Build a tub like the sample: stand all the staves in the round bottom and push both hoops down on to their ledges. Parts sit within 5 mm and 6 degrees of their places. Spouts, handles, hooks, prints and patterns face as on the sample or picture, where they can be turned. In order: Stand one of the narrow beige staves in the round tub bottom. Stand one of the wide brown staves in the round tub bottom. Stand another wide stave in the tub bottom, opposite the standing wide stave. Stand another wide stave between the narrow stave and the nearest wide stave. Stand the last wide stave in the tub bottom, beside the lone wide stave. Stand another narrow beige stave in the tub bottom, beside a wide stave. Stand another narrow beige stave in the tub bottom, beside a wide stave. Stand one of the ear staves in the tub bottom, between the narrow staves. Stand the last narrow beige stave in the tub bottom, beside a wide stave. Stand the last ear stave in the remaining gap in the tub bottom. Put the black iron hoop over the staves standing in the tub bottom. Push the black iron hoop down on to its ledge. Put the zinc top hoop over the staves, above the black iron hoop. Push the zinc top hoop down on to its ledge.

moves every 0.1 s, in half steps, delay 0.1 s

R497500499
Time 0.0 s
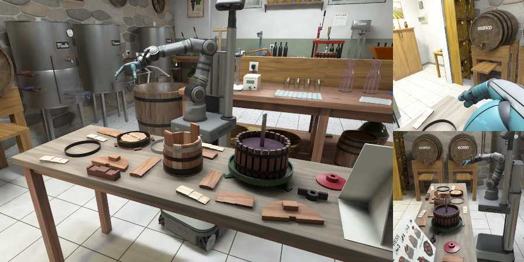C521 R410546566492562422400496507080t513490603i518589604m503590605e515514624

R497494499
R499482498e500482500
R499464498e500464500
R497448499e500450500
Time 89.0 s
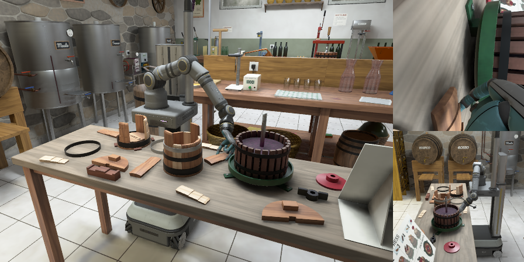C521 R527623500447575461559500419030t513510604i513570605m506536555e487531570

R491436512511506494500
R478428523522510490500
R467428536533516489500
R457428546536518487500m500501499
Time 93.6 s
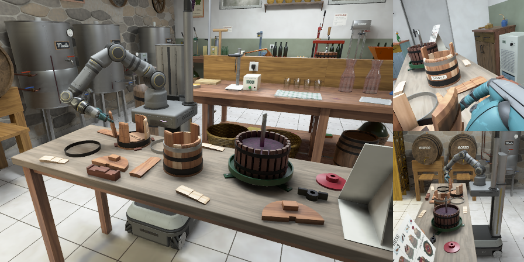C521 R396591533573558536545500411031t512510604i513570605m505538553e397517575

R510502501
R521504505502502499500
R525508505
R522512502
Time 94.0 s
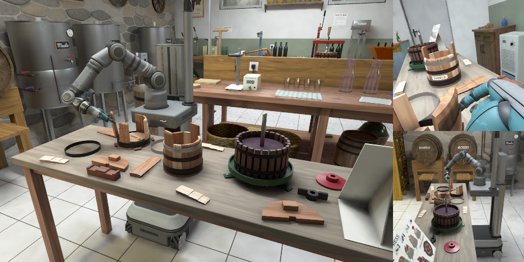C521 R398592534573558536544501410031t512510604i513570605m505538553e398516575

R512516501
R504516500
R500516500
R500518500t503517498
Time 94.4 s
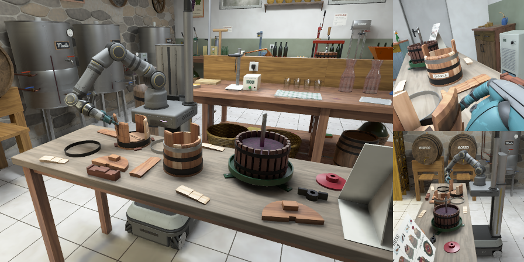C521 R400595534573558536544501410031t512510604i513570605m505538553e398516574

R500522500499500503500
R503522501498500505500
R504520503497500506500
R506518503498500508500
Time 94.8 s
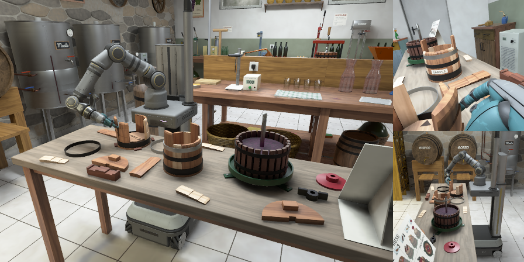C521 R401599534572559536544501410031t513510605i513570605m505538553e397518574

R504514503497500506500
R504510503497500506500
R503506501
hold
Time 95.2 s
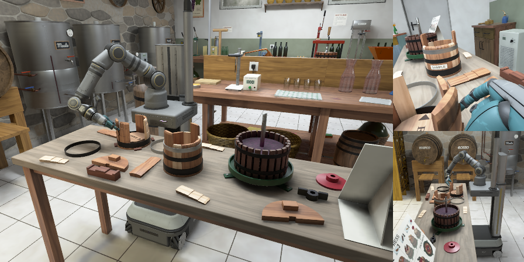C521 R401601534570563535544501410031t513511605i513570605m505538553e398517574

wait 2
Rt500508499i500492499
Rt499500500i500499500
Rt500499500i500501500
Rt500499500i500502500
Rt500499500i500502500
